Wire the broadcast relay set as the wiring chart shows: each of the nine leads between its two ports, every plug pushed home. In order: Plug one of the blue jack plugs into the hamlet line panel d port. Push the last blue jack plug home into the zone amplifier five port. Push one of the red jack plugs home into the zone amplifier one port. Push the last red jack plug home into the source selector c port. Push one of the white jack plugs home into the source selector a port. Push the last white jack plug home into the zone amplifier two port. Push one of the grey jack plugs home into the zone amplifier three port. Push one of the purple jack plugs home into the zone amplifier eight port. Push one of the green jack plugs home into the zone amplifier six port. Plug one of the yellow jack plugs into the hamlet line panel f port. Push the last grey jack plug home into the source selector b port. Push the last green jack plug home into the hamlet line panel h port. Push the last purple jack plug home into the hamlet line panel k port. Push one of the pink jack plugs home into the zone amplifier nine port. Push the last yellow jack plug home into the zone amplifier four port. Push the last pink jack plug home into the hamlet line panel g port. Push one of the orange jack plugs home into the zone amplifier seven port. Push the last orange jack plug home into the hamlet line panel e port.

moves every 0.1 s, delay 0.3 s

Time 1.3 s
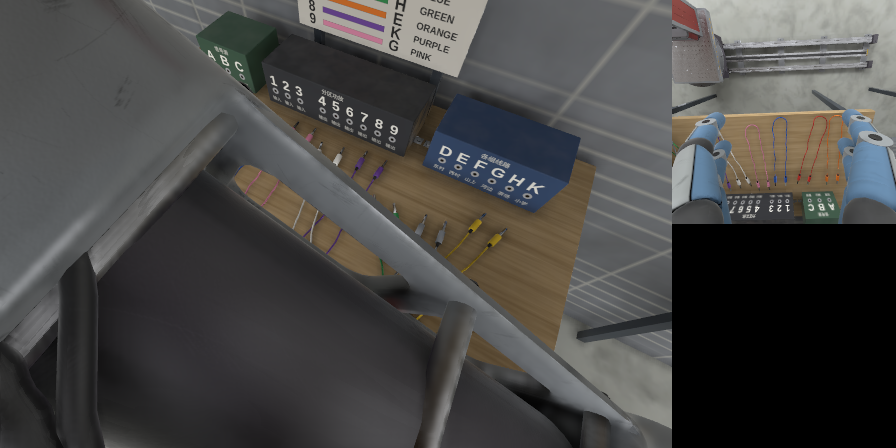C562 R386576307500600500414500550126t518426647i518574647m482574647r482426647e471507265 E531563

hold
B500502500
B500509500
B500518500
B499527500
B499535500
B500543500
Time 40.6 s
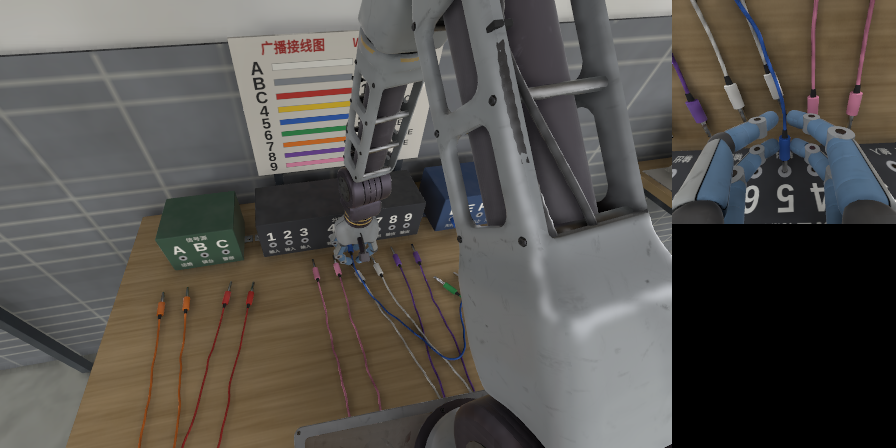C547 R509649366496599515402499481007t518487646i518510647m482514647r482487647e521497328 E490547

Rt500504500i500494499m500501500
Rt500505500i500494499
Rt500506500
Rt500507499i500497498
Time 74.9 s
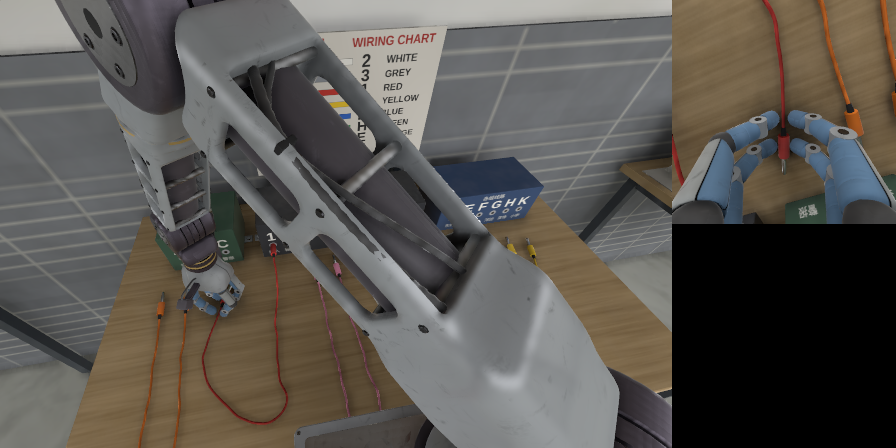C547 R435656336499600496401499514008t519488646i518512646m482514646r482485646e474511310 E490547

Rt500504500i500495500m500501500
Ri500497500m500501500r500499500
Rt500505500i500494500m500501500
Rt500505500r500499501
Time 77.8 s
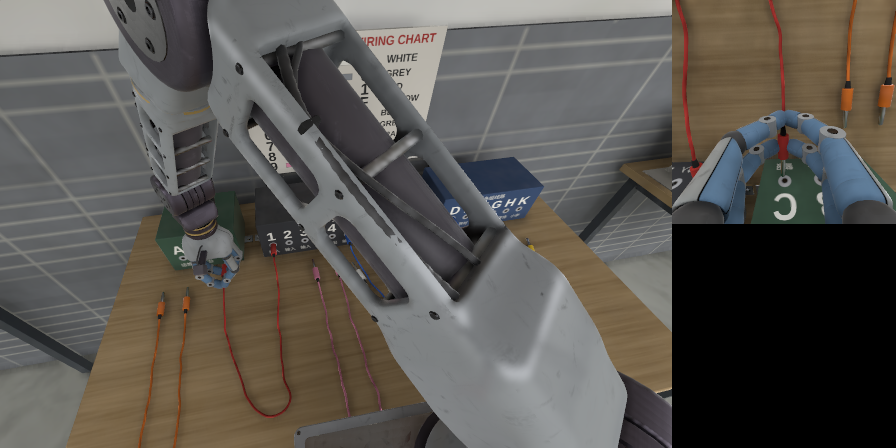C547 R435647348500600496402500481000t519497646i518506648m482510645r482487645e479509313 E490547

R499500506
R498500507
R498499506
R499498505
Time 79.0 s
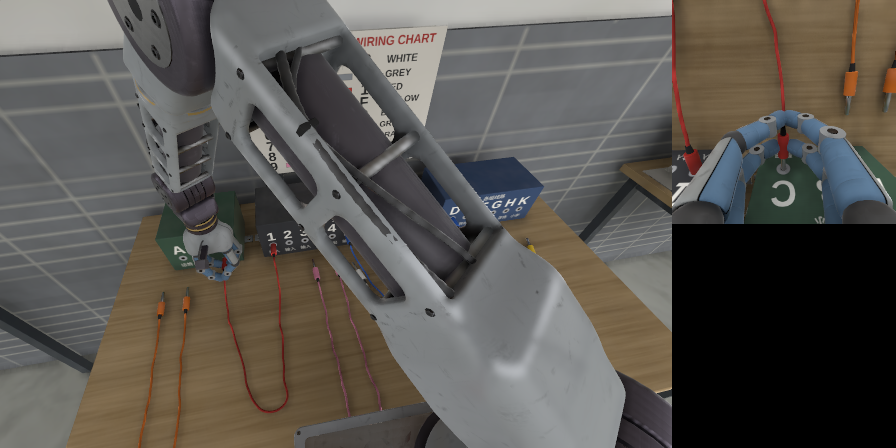C547 R434647353500600500402500480000t519497646i518506648m482510645r482487645e479511314 E490547

R496501513m500461472r500540473
R497503510t499529480i500456466m500465476r500536477
R498503508i500455465m500464475r500537476
R499503503t498530478i500454463m500463473r500538474
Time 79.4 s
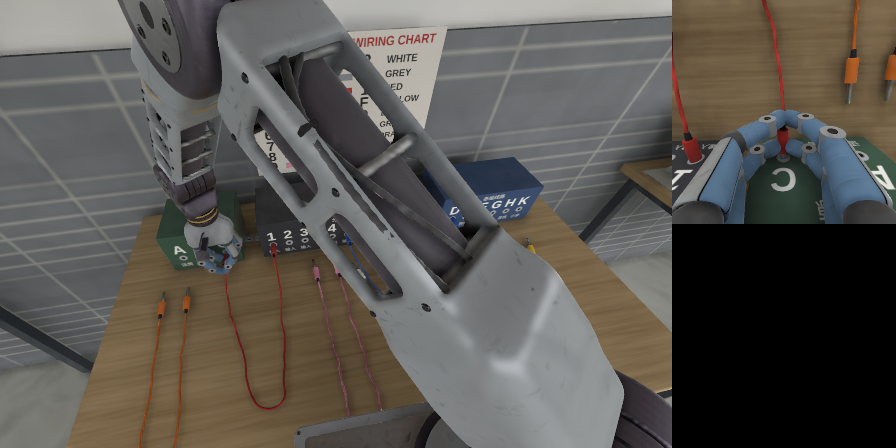C547 R433646358500600499402500480000t520497646i518506648m482508644r482489644e479512316 E490547

R500504498501499500500
hold
Rm500462473
hold
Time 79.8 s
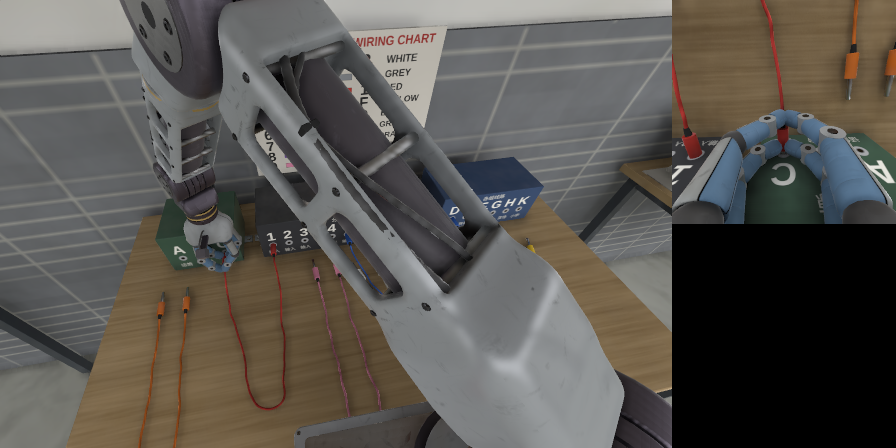C547 R433646358500600500402500480000t520497646i518506648m482508644r482489644e479512316 E490547

hold
R500500500500500500500
hold
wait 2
R500500500
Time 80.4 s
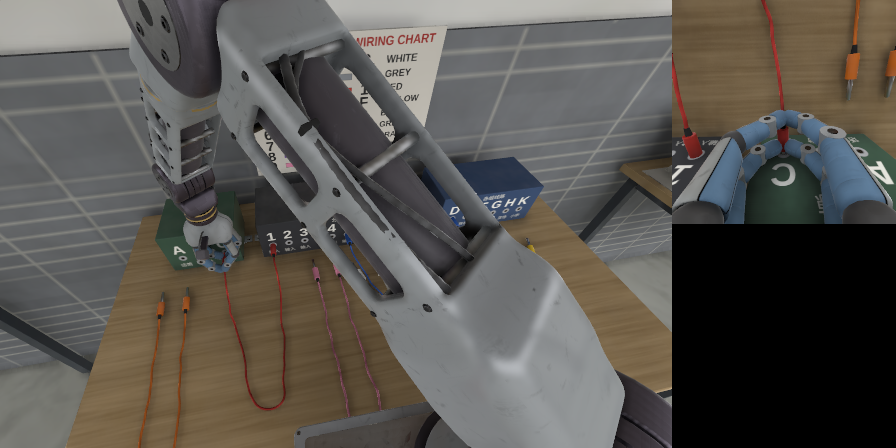C547 R433646358500600501402500480000t519497646i518506648m482508645r482490644e479512316 E490547

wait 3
Rt499530479i500455464m500463473r500537474
Rt499519487i500467477m500474483r500527484
Rt499499497i500493493m500494497r500507497
Rt499487500i500511498m500509501r500494501
Rt500486501i500513500m500512502r500492502
Rm500513502r500491502
Rt500495501i500507501m500507502
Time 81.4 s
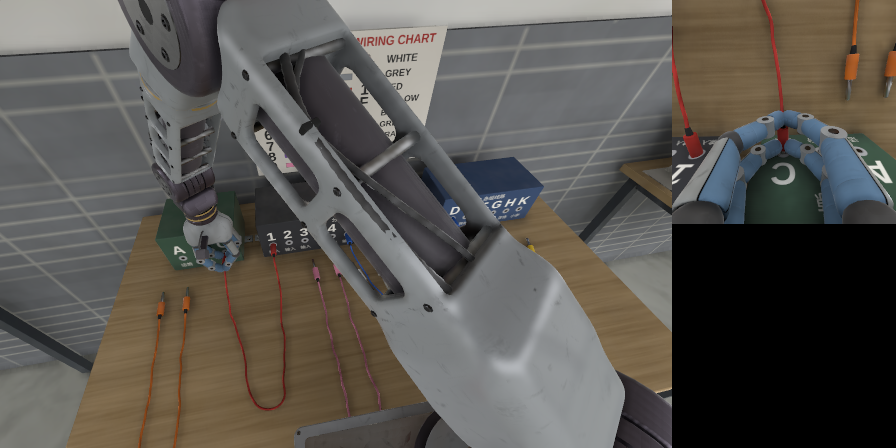C547 R433646358500600501402500480000t518494646i518505646m482508645r482489645e479511316 E490547

Rt500499500m500502500r500498500
R500501499501500500500m500499500
R501506493504501501500r500501500
R502509488507502501500
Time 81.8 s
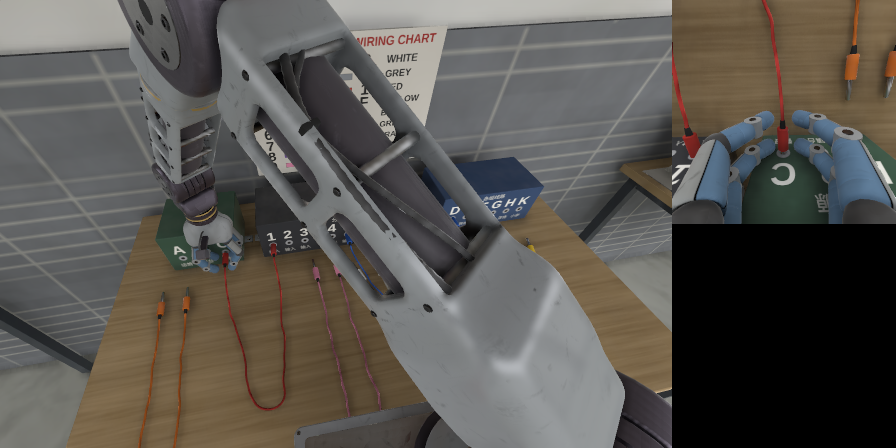C547 R433646358500600501402500480020t518482647i518517647m482520647r482481646e479511316 E490547

R501506491505501501500
hold
hold
R500500500
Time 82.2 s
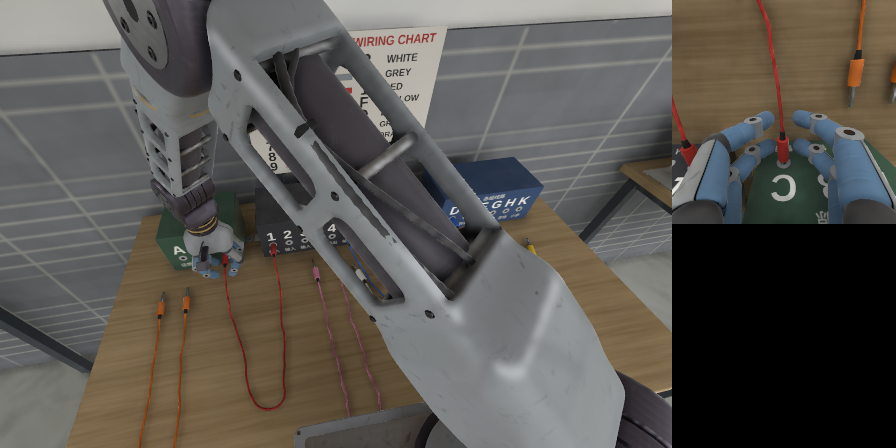C547 R434648355499600507402500481020t518482647i518518646m482519646r482482646e479511314 E490547

hold
R501499502501500500500
R502497503t500502500i500498500m500498500r500502500
Rt500505500i500495500m500495500r500505500
hold
Rt500505500i500495500m500495500r500505500
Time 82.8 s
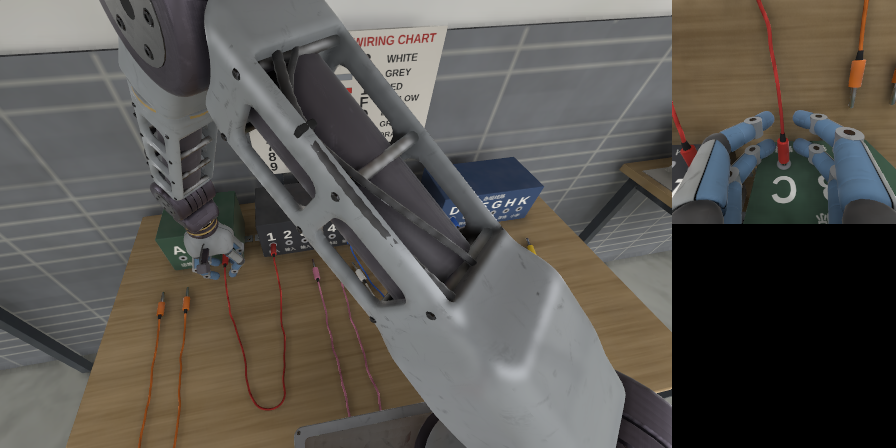C547 R434648355499600508402500481020t518482647i518518646m482518646r482482646e478510313 E490547

Rt500505500i500495500m500495500r500505500
Rt500505500i500495500m500499500r500505500
Rt500505500i500495500m500500499r500499500
Rt500505500i500495500m500500499r500499499
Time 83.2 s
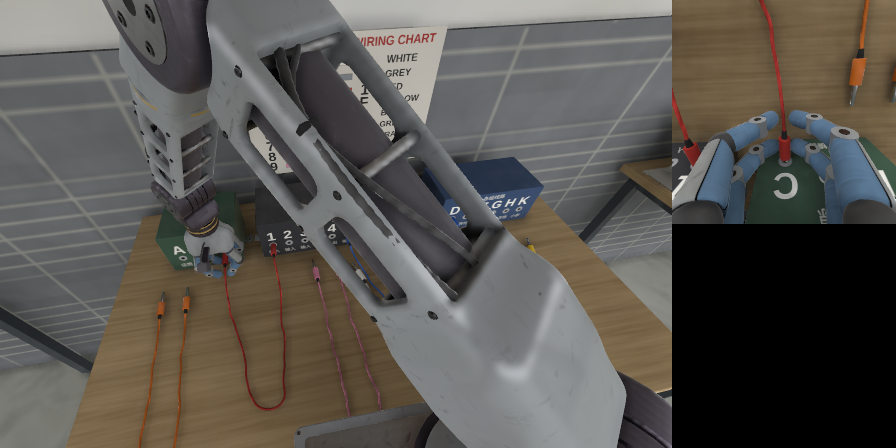C547 R434648356498600508402500481010t518488647i518513646m482514647r482486647e479510313 E490547

Rt500505500i500495500
Rt500506500i500494500
Rt500505499i500493499
Rt500505498i500495498m500497500r500502500
